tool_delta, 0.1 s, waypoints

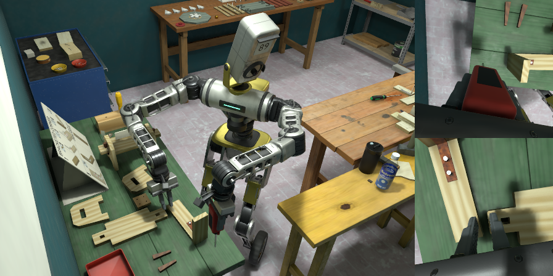R -146 1097 943, 15 96 -23, -84 0 -54, 20. L 42 934 737, -8 100 -3, -39 -1 92, 42. Base. Camera 1988, 1 63 78, 100 -1 0

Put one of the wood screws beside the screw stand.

R550474514499496504500 L500501499500499501490 B500500500
